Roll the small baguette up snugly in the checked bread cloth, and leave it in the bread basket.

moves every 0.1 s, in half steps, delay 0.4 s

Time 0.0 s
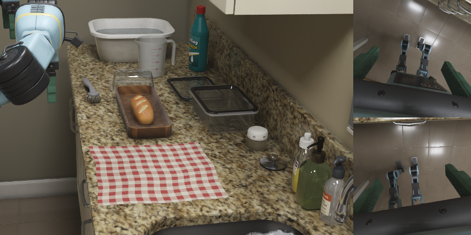C522 R422636615501600501542500409110e426597540 L385612672501600500542500409110e343584731

hold
B502498499
B506494496
B512488492
B518482488
B523476485
B527471481
B531468479
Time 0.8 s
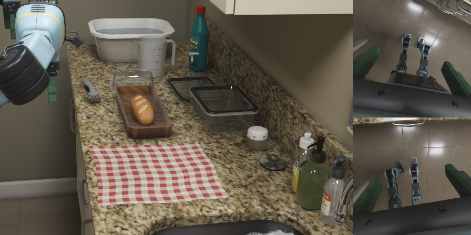C522 R424636614501600500541500409110e427597539 L387612671501600500541500409110e345584730

B533466478
B534464477
B535464476
B534465477
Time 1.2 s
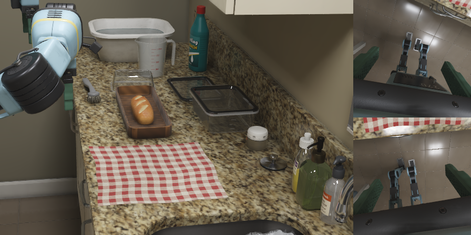C522 R438636603501600500536500407110e436597529 L404612662501600500536500407110e363584724

B532467478
B529469480
B525474483
B521478486
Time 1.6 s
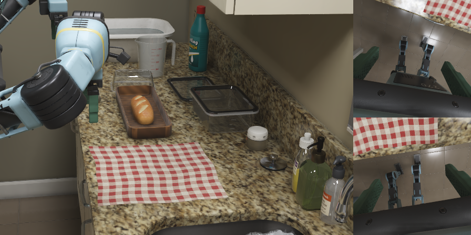C522 R457636586501600501530500405110e450597512 L427612647501600500530500405110e390584712

B516484489
B510490493
hold
hold
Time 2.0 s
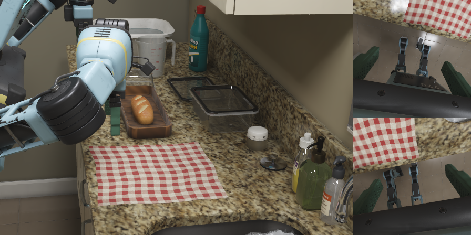C522 R473636569501600501524500403110e462597495 L447612632501600500524500403110e417584698

hold
hold
hold
hold
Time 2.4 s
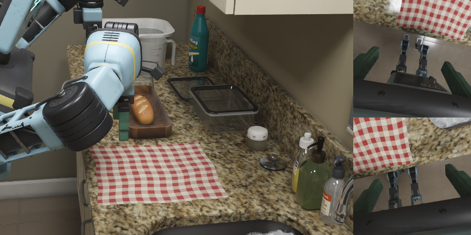C522 R476636566500600501523500403110e464597491 L450612630501600500523500403110e421584695

hold
hold
L506510516500510500500
L514524535500520500500
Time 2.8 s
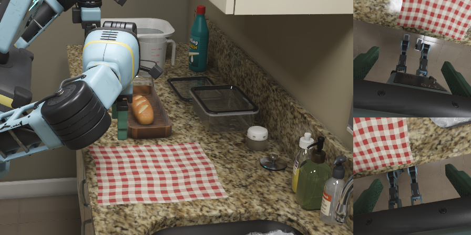C522 R475636567501600500523500403110e464597492 L450612630501600500523500403110e421584696

L521534553500528500500
L524540563500534500496
L525544565500538500500
L525544565500538500500e482540544
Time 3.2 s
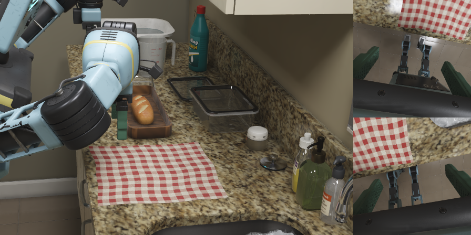C522 R475636566501600500523500403110e464597492 L451614632501600500518500402110e421585697

L525542565500538500500e474528540
L524542566500538500497e468520537
L524542566500538500500e474528535
L524542566500538500500e480538532
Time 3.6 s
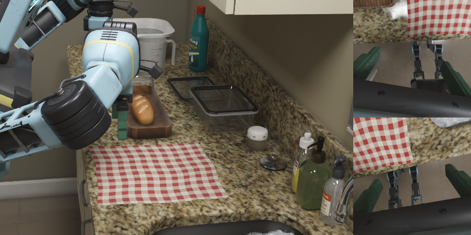C522 R475636567501600500523500403110e464597492 L456623645501600500492500400106e421596706

L527544566500536500500e483540530
L527544566502536499500e481534527
L525542565502538499500e480526522
L525544565500538500496e481530521
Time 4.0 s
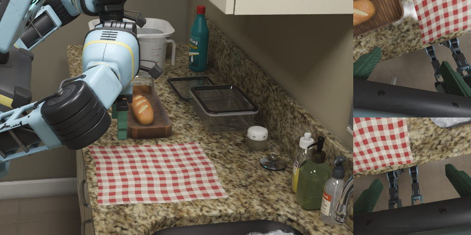C522 R475636567501600500523500403110e464597492 L461632660500600500464500407103e415602714

L527542566499538498500e481532521
L525544568500538500494
L525542568502538499500
L525544565502538499500
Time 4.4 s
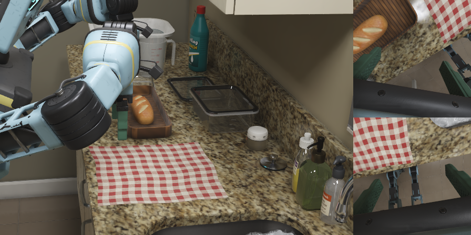C522 R475636567501600500523500403110e464597492 L466641674500600500440500420103e411609720

L525542565502538499500
L527542566500538500500
L525542565500538500500
L524542560500536497497
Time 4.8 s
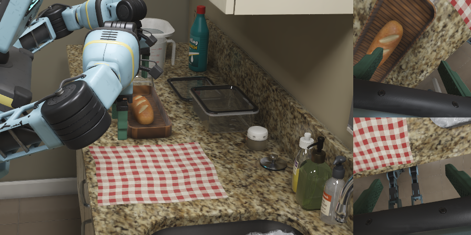C522 R475636567501600500523500403110e464597492 L472652690500600500418500443097e407618724

L520532549500528497500e498510504
L514522535500520500500e500502500
L508510519500512500500
L502504506
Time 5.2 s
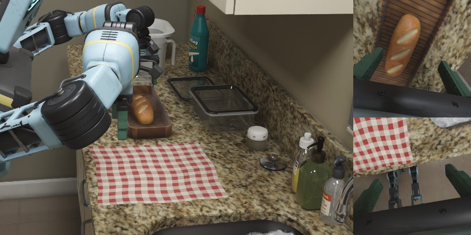C522 R475636567501600500523500403110e464597492 L477660703499600500406499465097e406622725

hold
hold
hold
hold
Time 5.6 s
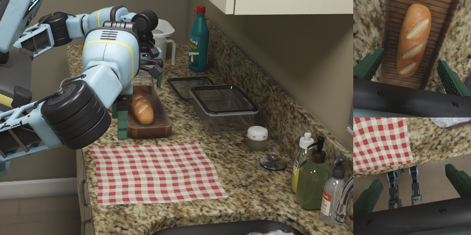C522 R475636567501600500523500403110e464597492 L480664709500600499402499478094e406623726

L497518505
L493538511502498499500
L493558511
L495570507
L497570503
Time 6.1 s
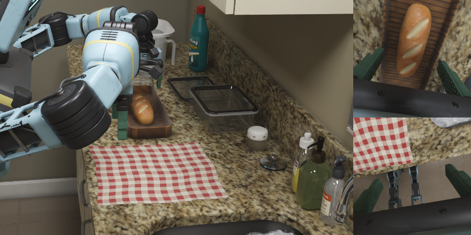C522 R475636567501600500523500403110e464597492 L480664709500600500402500478094e406623726

L498560501
L500544500
L500530500
L500514500
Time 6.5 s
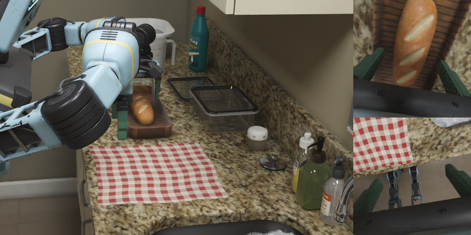C522 R475636567501600500523500403110e464597492 L478678711500600500403500477094e404628727

hold
hold
L500500500500500500496
hold
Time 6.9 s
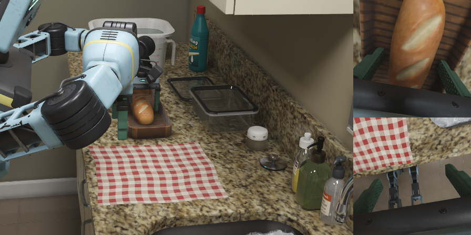C522 R475636567501600500523500403110e464597492 L478686711500600500403500477094e403632728

L500500500500500500496
hold
L502500499500500500496
hold
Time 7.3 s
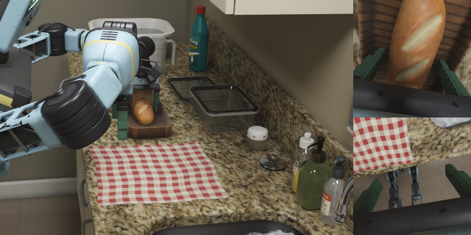C522 R475636567501600500523500403110e464597492 L478686711500600500403500477090e403632728

L500500500500500500496
hold
L500500500500500500496
hold
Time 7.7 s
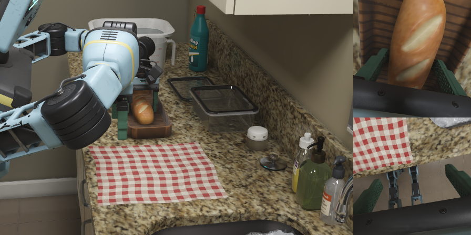C522 R475636567501600500523500403110e464597492 L478686711500600500403500477082e403632728

L500500500500500500496
Le500492500
L500500500500500500496
hold
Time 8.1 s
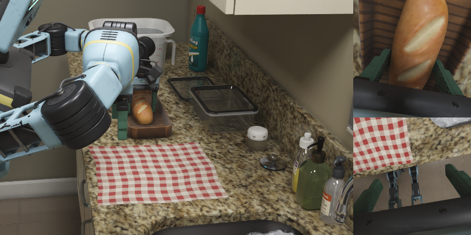C522 R475636567501600500523500403110e464597492 L478686711500600500403500477074e403632728

L500500500500500500496
L500500500500500500505
hold
hold
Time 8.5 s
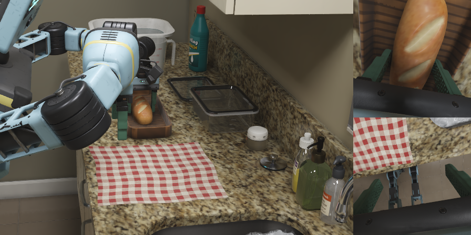C522 R475636567501600500523500403110e464597492 L478686711500600500403500477070e403631728

R497514503500514500493 L500478500500500500505
R495528504500528500486 L500454497
R494534505500534500500 L503434479
R494534505500534500493 L508426457
R492536506500534500500 L512442427
R494536505500536500493e501500502 L517468402e545478476
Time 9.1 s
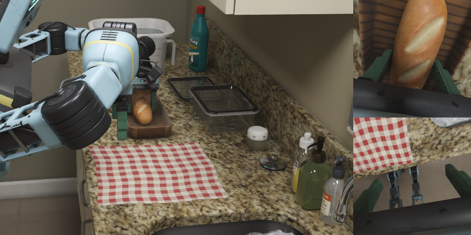C522 R475637567501600500519500402105e464597492 L478685711500600500403500477068e403631728

R494536505500536500500e500498500 L517492389e551484470
R494534505500536500493 L517500389e553488466
R492536506500536500500 L517506389498502501500
R492536506500536500493 L517506389
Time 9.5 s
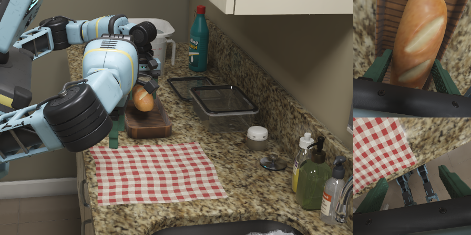C522 R474645568501600500493500400089e465599492 L480671702501600500403501477068e407626726

R492536506500534500500 L517510389
R494534505500534500492 L517506389e560492444
R493536504501536502500 L517506389
R494536505500536500493 L518506391
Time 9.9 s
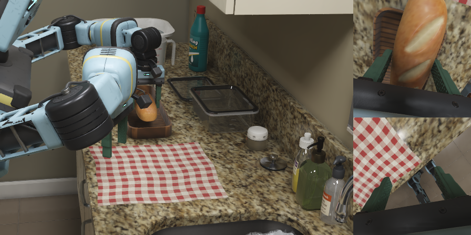C522 R472652569501600500466500406075e466598493 L484670678500600501403500478068e419623718

R492534506500536500500e504500507 L517506389
R492534506500534500493e504500507 L517508389
R494534505502534499500e504502507 L517510392
R492536506500536500493 L516512398
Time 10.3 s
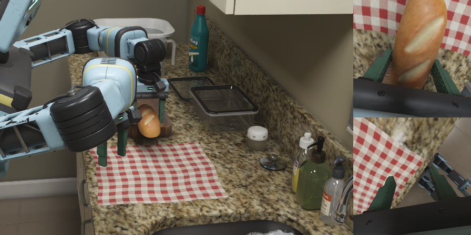C522 R471661571500600500443500418060e467600494 L488672654500600500402500478068e432623706

R492536506500536500500 L513526413e535504426
R494534505500536500493 L510536431
R494534505500536500500 L507544458
R492536506500534500494 L503548482
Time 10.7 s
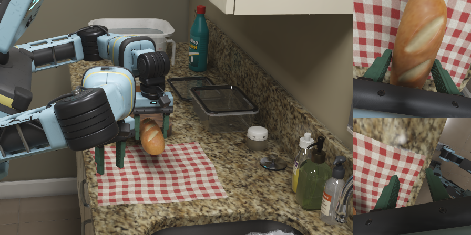C522 R469668572500600500423500436046e468601496 L492674631500600500402500478068e444623690

R494534508500532500500 L500540497
R494528505500528500500 L500528500
R497516503500516500500 L500514500
R497504500500506500500 L500504500
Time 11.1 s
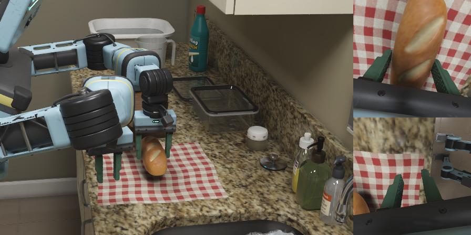C522 R468676573500600500409500459032e470602499 L494681615500600500402500478068e449626678

R500500500
hold
L500502500498500501520
hold
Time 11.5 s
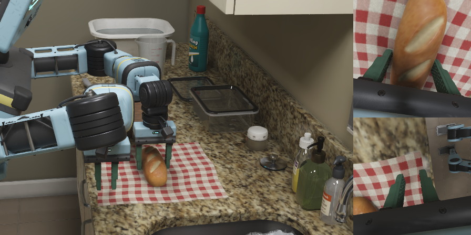C522 R467682574500600500403500478026e472604501 L495687615500600500402500478068e450630677

hold
hold
L500496500
L500480500
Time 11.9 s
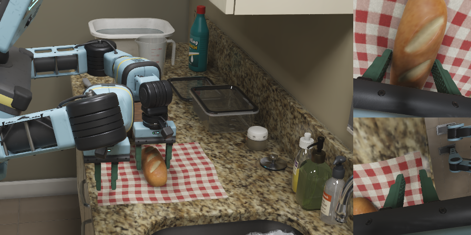C522 R467682574500600500402500478026e472604501 L495688615500600500402500478076e450630677

L497460503500500500495
L485440510
L470434520503500500486e485458528
L443450535e474466553
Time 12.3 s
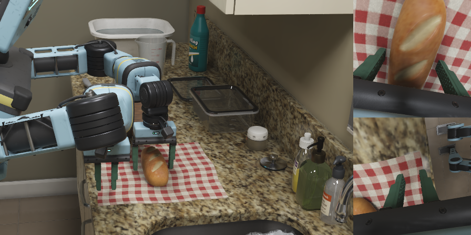C522 R467682574500600500402500478026e472604501 L495687615500600499402500478088e450630677

L420474548500500500486e465480571
L411492556
L410502554500500503486
L409510553
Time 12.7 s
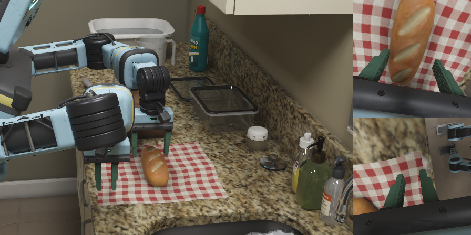C522 R467682574500600500402500478026e472604501 L491676617500600500402500478069e448624681

L410518552501500502489
L420530548
L434538540500500503495e457516552
L452534527
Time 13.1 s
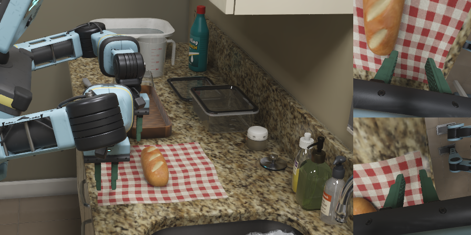C522 R467682574500600500402500478026e472604501 L471673629500600500402500478041e437622701

L469524518
L484512508
L494504502500500500500
L500500500
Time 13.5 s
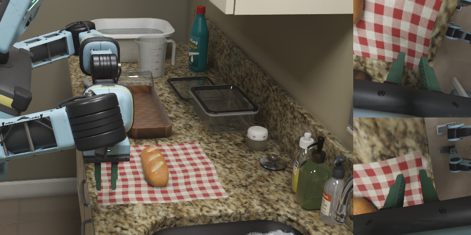C522 R467682574500600500402500478026e472604501 L456679638500600500402500478025e429625710

hold
R500502500 L501502502
R500516500 L498514504
R497528500 L496526508
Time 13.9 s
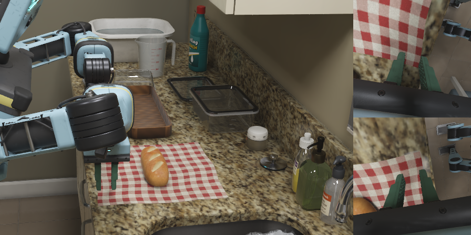C522 R467682574500600500402500478026e472604501 L452682640500600500402500478025e427626713

R497532500 L496530508
R497528500502500499500 L498528504
R499518498 L498518501
R500508500 L499510498
R500506500 L499506498
